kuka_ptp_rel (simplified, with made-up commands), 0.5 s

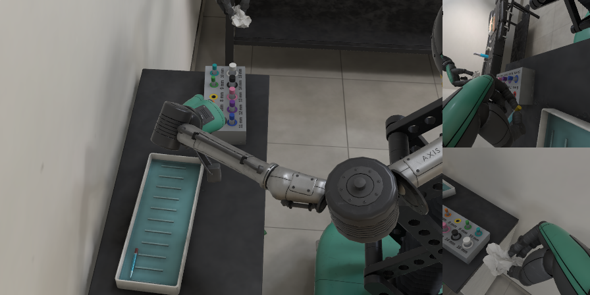R joints 106 72 -119 104 -75 32 -168, 507 -247 118, -9 36 -93, 96 28 1, 8, tips 11 30 125, 24 53 126, 5 51 128, -10 43 56, -22 42 51. L joints 70 38 -75 70 120 -71 -119, 537 100 69, 32 -34 -89, 65 76 -5, 0, tips 18 -35 106, 19 -53 108, 7 -44 63, -10 -43 56, -22 -41 51. Torso joints 306. Base. Camera 385 898 960, 9 -65 -75, -99 -13 0

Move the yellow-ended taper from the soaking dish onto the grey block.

R: PTP_REL {A1 0.05, A2 0.02, A3 0.01, A4 0.04, A5 -0.04, A6 0.04, A7 0.06}
R: GRIP(0.0)
L: PTP_REL {A1 4.70, A2 -11.03, A3 -3.17, A4 -10.83, A5 -2.02, A6 -18.63, A7 -23.93}
